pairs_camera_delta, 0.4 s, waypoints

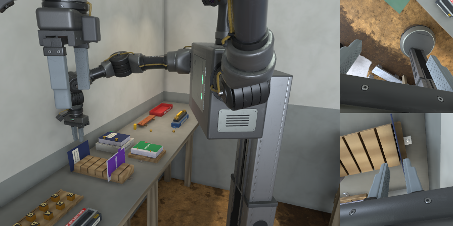R -447 126 1225, -1 95 31, -94 -12 33, 24. L -155 -37 409, -1 95 32, -8 -32 95, 110. Base. Camera 668, 2 -95 -31

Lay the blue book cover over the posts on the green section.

R: position x=-1 y=+37 z=+14 rotation rx=+0.2 ry=-0.1 rz=+0.1 | L: position x=+1 y=-1 z=+1 rotation rx=-0.1 ry=+0.0 rz=+0.0
